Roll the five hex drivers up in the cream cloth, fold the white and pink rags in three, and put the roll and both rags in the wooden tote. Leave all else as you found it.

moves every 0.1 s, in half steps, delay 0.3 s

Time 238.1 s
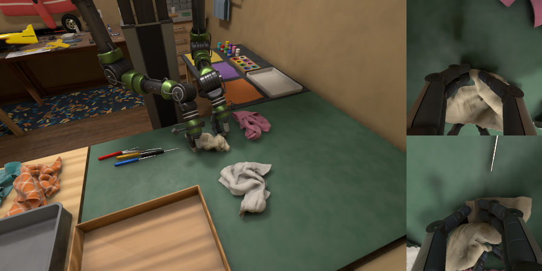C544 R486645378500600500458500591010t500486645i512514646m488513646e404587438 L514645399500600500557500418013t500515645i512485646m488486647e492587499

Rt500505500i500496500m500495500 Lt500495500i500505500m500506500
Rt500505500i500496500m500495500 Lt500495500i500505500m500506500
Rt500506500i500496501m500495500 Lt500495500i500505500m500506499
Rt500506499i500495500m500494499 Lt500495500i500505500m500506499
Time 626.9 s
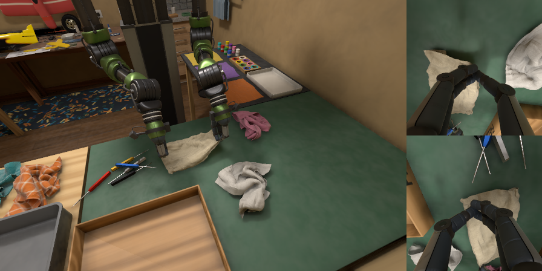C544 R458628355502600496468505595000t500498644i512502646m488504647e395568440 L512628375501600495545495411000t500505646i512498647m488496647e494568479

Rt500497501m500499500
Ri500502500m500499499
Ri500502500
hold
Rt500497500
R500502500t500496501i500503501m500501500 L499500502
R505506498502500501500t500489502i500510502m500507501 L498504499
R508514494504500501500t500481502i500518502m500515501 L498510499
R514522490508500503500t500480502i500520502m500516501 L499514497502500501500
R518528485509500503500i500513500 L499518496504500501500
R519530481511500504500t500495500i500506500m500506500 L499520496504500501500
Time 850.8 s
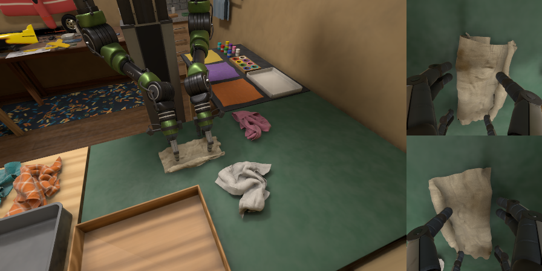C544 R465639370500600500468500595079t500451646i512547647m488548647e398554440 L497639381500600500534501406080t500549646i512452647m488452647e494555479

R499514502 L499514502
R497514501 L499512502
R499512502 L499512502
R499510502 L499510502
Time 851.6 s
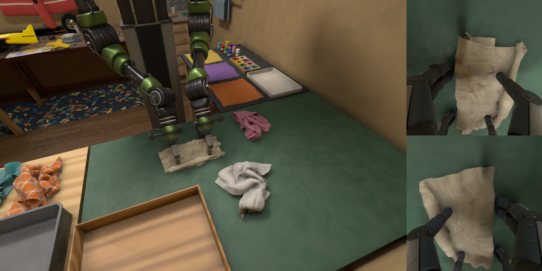C544 R465645371500600500468500595079t500451646i512547647m488548647e399554438 L497645382500600501534501406080t500549646i512452647m488452647e494554478

hold
Ri500501500
hold
Rt500508500i500492500m500492500 Lt500492500i500508500m500508500
Rt500512500i500488500m500488500 Lt500488500i500512500m500512500
Ri500488500m500488500 Lt500488500i500512500m500512500
R499502502t500512500i500488500m500488500 Lt500488500i500512500m500512500
Rt500512500i500488500m500488500 Lt500488500i500512500m500512500
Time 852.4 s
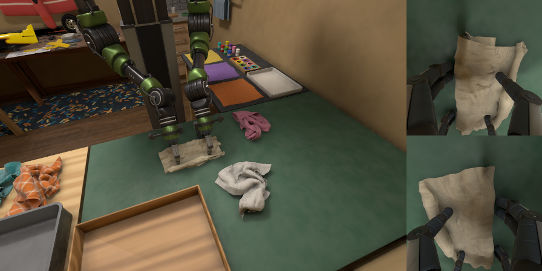C544 R465645371500600500468500595074t500454646i512545647m488545647e400554438 L497645382500600500534500406074t500546646i512455647m488456647e494554477

Rt500512500i500488500m500488500 Lt500488500i500512500m500512500
Rt500503500i500498500m500498500 Lt500497499i500502499m500502499
Rt500509498i500494499m500494499 Lt500491498i500505499m500507499
Rt500514496i500489497m500490497 Lt500487496i500509497m500511497
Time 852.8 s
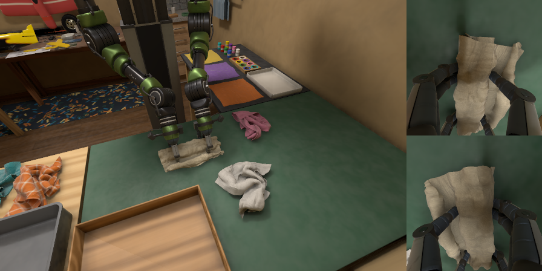C544 R465645370500600500468500595049t500466646i512532647m488531647e400554438 L497645382500600500534500406048t500534646i512469647m488468647e494554477

Rt500516496i500488497m500489497 Lt500485497i500510498m500512498
Lt500490498i500508499m500510498
Lt500491498i500508498m500510498
Ri500490498m500490498 Li500507499
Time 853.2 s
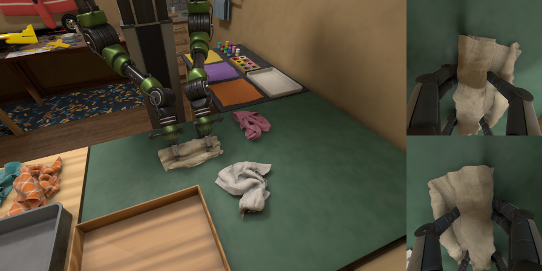C544 R465645371500600500468500595042t500470645i512530646m488529646e400554438 L497645382500600500534500406037t500527644i512474646m488472646e494554477

Rt500509498i500493499m500491499 Lt500492499i500506499m500509498
Ri500493499m500492499 Li500506499m500509498
Rt500508498m500493499 Lt500491498i500507498m500510498
Rt500506499 Lt500492498i500507498m500508498
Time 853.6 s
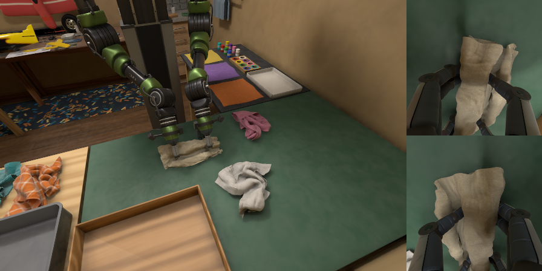C544 R465645370500600500468500595025t500479643i512521645m488522645e400554438 L497645382500600500533500406029t500523643i512478645m488476646e494554478

Rt500503500i500498500m500498500 Lt500497500i500503500m500504500
Rt500500501i500500501m500500501 Lt500501502i500499502m500500501
Rt500499501m500501501 Lt500503502m500499501
Rt500498501i500501501m500501501
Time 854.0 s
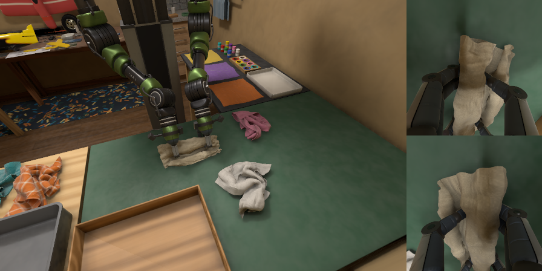C544 R465645371500600500468500595015t500484643i512516644m488516644e400554438 L497645382500600500534500406014t500516642i512485644m488484644e494554478

Rt500498501i500501501 Lm500501500
Rt500498501m500501501
Rt500498501 Lt500503501i500499500m500500501
hold
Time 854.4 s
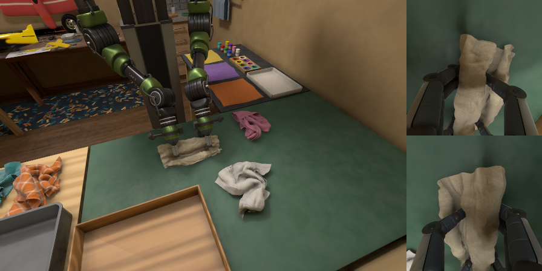C544 R465645371500600500468500595018t500483644i512518645m488517645e400554438 L497645382500600500534500406017t500517643i512483646m488482646e494554478

Lt500503502
Rt500498501
hold
Ri500500501
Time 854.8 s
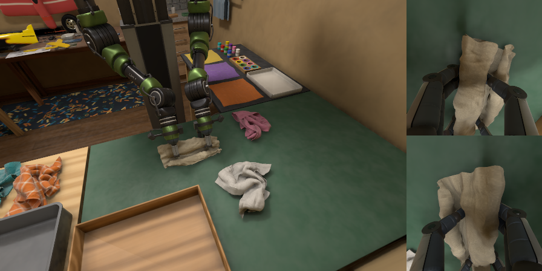C544 R465645371500600500468500595019t500481644i512518646m488518646e400554438 L497645382500600500534500406019t500518643i512482646m488482647e494554478

hold
hold
hold
hold
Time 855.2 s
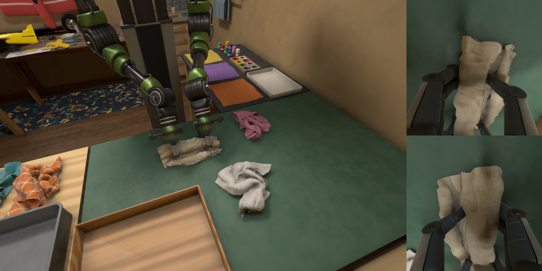C544 R465645371500600500468500595020t500481645i512519646m488518646e400554438 L497645382500600500534500406021t500519645i512482646m488482647e494554478

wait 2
Rt500503499i500498499m500497499 Lt500497499i500503499m500503499
Rt500507498i500494498m500494498 Lt500493498i500506499m500506498
Rt500512496i500491497m500490497 Lt500489496i500510498m500510497
Ri500492497 Lt500489496i500509497m500509497
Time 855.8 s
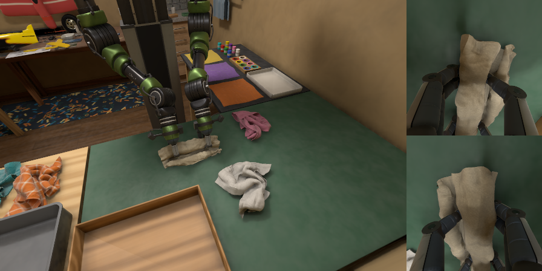C544 R465645371500600500468500595020t500481645i512518647m488518646e400554438 L497645382500600500534500406021t500519645i512482646m488482647e494554477

Lt500491497i500508498m500508498
Ri500492497m500491497 Lt500494498m500506498
Lt500495499i500505499
Lt500495499m500505499
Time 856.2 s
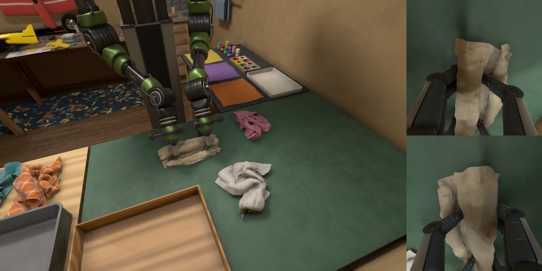C544 R465645370500600500468500595016t500483644i512516646m488517646e400554438 L497645382500600500534501406005t500511642i512489644m488489645e494554477

hold
Lt500494498i500505498m500506498
hold
hold
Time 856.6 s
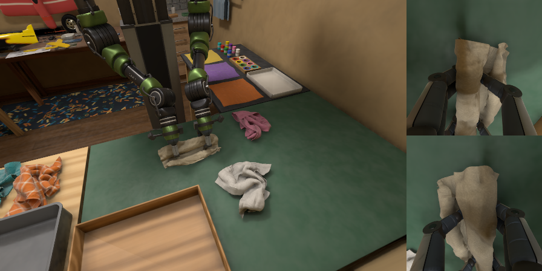C544 R465645371500600500468500595016t500483644i512516645m488516646e400554438 L497645382500600500534500406002t500510642i512491644m488490645e494554477

Lt500494498m500506498
hold
hold
R499498502 L499498502
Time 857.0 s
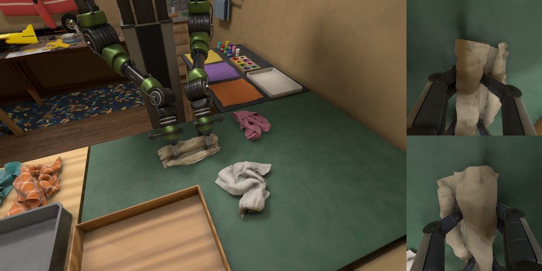C544 R465645371500600500468500595016t500483644i512516645m488516646e400554438 L497645382500600500534500406001t500509643i512491644m488490645e494554477

R499496502 L499496502
R499494502 L499494502
R499490502 L500490500
R499488502 L500488500t500493498i500505499m500506498
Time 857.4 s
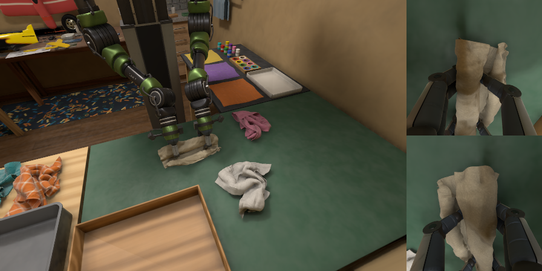C544 R465645371500600500468500595016t500483644i512516645m488516646e400554438 L497645382500600500534500406001t500509643i512491644m488490645e494554477

R499484502t500510496i500493498 L500484500m500506498
R500482500 L497482501i500506498m500506498
R500482500t500498501i500502501m500501501 L499482502t500493497m500507498
R500480500t500503500i500498500m500498500 L499480502
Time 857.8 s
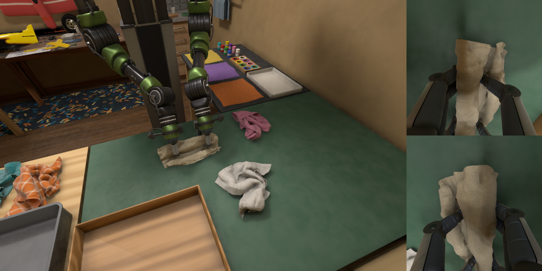C544 R465644371500600500468500595014t500484644i512515645m488515645e399554439 L497644382500600500534501406000t500508643i512492645m488491645e494555478

R499480502t500508497i500494498m500494498 L499480502i500506498
R499482502t500511496i500492498m500491497 L499484502m500507497
R499486502t500510496i500492497 L497486501i500506498
Ri500494498m500493498 Lt500492497
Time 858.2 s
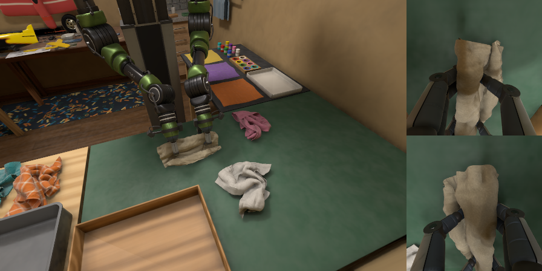C544 R465641371500600500468500595014t500484645i512516646m488515646e398554439 L497641382500600500534500406000t500508643i512492645m488492645e494555479

Rt500506498i500495498
Ri500495499m500494498
Lm500507498
Rt500506498 Li500507498
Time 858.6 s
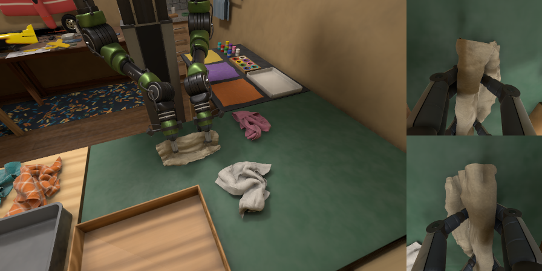C544 R465639371500600500468500595003t500490642i512511644m488511645e398554440 L496639382500600500534501406000t500508643i512492645m488492645e494555480

Ri500495498m500494498
Rt500507497
Ri500494498m500493498 Li500507497
Lt500491496
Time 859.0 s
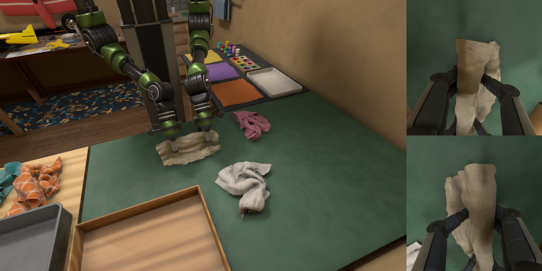C544 R465639371500600500468500595003t500490643i512510645m488510645e398554440 L496639382500600500534501406000t500508644i512492645m488492645e494555480

hold
Lm500507497
Rt500508497
hold
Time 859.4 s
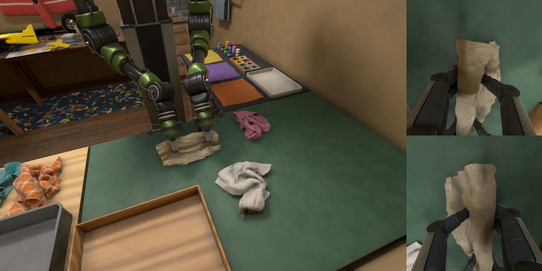C544 R465639371500600500468500595002t500490643i512510645m488510645e398554440 L496639382500600500534501406000t500508644i512493645m488492645e494555480

hold
Ri500494498
hold
hold
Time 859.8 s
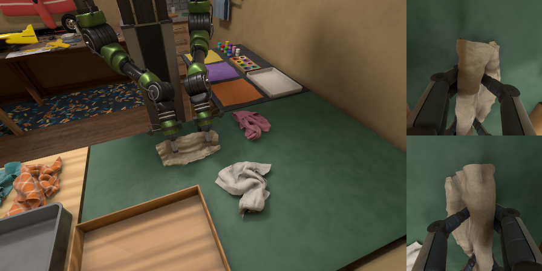C544 R465639371500600500468500595002t500491643i512509645m488510645e398554440 L496639382500600500534501406000t500508644i512493645m488492645e494555480

Rm500492497
hold
hold
hold
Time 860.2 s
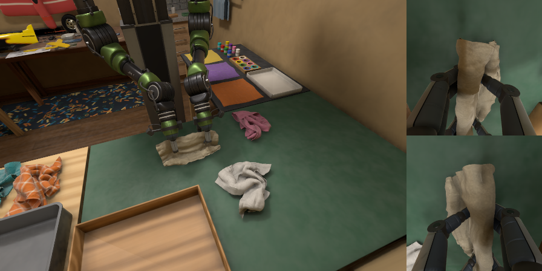C544 R465639371500600500468500595001t500491643i512509645m488510645e398554440 L496639382500600500534501406000t500508644i512493645m488492645e494555480

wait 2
R500492500 L500494500
R501488498 L501488498
R501480496 L501482496
R501476496 L501476496
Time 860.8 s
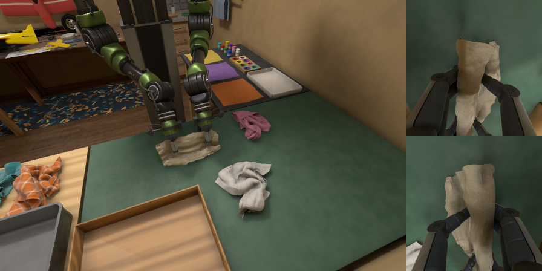C544 R465639371500600500468500595001t500491643i512509645m488510645e398554440 L496639382500600500534501406000t500508644i512493645m488493645e494555480

R502472494 L501474496
R502472494 L502472494
R500472494 L503470492
R503472492 L503470492
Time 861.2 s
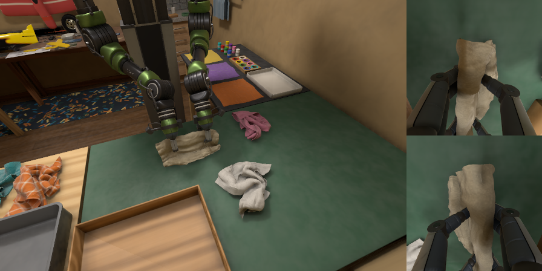C544 R465636370500600500468500595001t500491643i512509645m488510645e397554440 L497636381500600500534500406000t500508644i512493645m488493645e494555480

R503470491 L503470491
R504470489 L504472489
R505470487 L504472489
R504472489 L504472489
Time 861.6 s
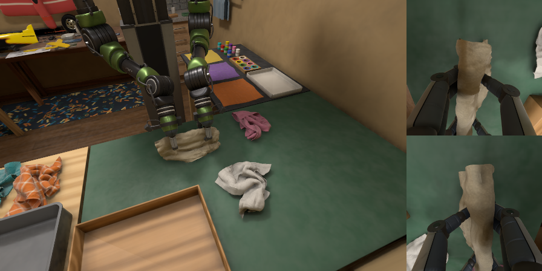C544 R466632368500600500468500595001t500491643i512508645m488510645e397554440 L497632380500600500534500406000t500508644i512493645m488493645e494555480

R503476491 L503476491
R503480492 L503480492
R499486496
hold
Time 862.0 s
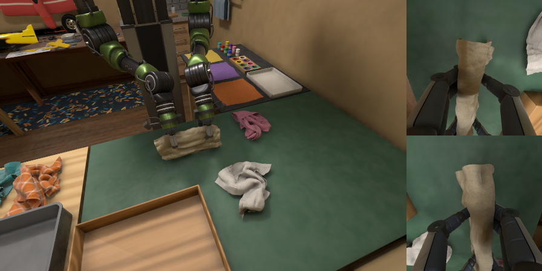C544 R467627366500600500468500595001t500491643i512508645m488509645e398554439 L498627377500600500534500406000t500508644i512493645m488493645e494555479

hold
R499498502
hold
hold
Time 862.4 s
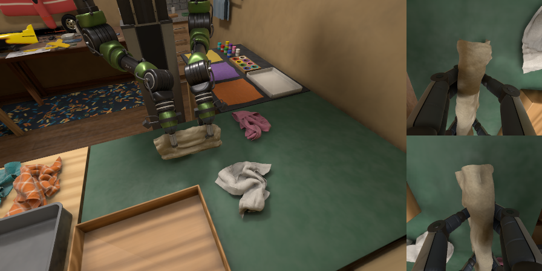C544 R467625365500600500468500595001t500491643i512508645m488509645e398554439 L498626377500600500534500406000t500508644i512493645m488493645e494554478

hold
hold
hold
hold
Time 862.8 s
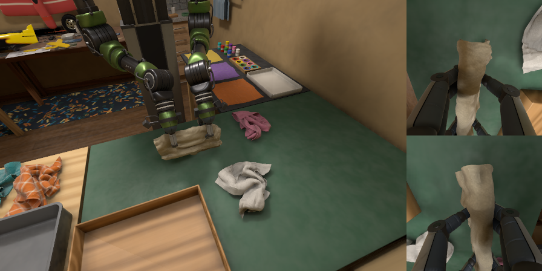C544 R467625365500600500468500595000t500491643i512508645m488509645e398554439 L498626377500600500534500406000t500508644i512493645m488493645e494554478

hold
hold
hold
hold
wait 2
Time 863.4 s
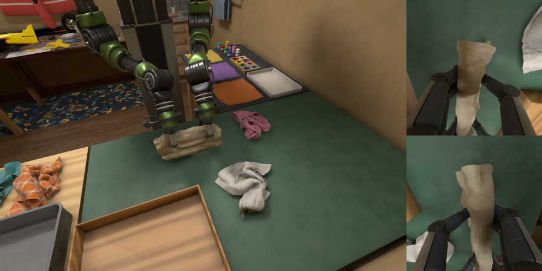C544 R467625365500600500468500595000t500491643i512508645m488509645e398554439 L498626377500600500534501406000t500508644i512493645m488493645e494554478

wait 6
R496500499 L496500499
R492504497 L491504497
R486508493 L486508493
R482512490 L482510490
R479514488 L479512486
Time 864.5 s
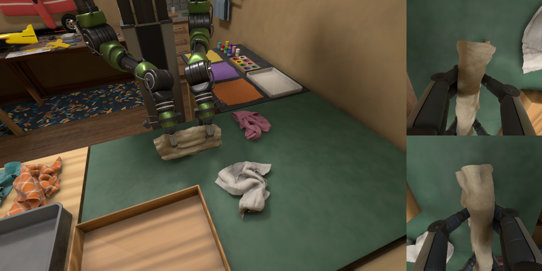C544 R467626365500600500468500595000t500491643i512508645m488509645e398554439 L498626376500600500534501406000t500508644i512493645m488493645e494554478

R479514486 L479514486
R477514486 L479516486
R479514486 L479516486
R481516487 L479516486
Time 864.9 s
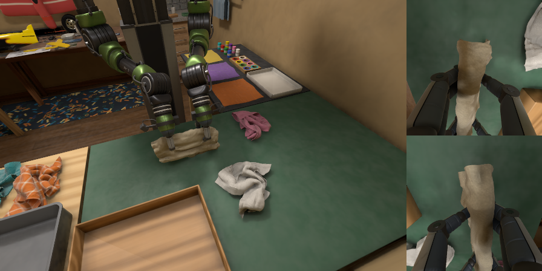C544 R464628363500600500468500595000t500491643i512508645m488509645e398554439 L496628374500600501534501406000t500508644i512493645m488493645e494554476

R483518488 L483516488
R486518486 L486518486
R488518485 L488518485
R490520486 L490520486
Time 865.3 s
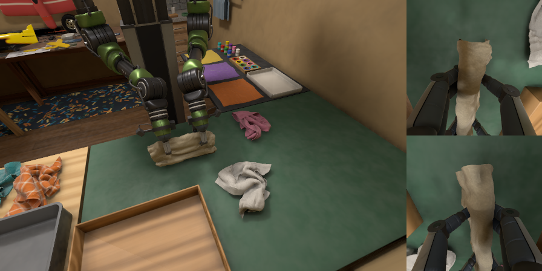C544 R461631361500600500468500595000t500491643i512508645m488509645e398554439 L492631372500600501534501406000t500508644i512493645m488493645e493554472

R493520485 L492520487
R495518483 L495516483
R498512480 L498514480
R504508478 L504510478
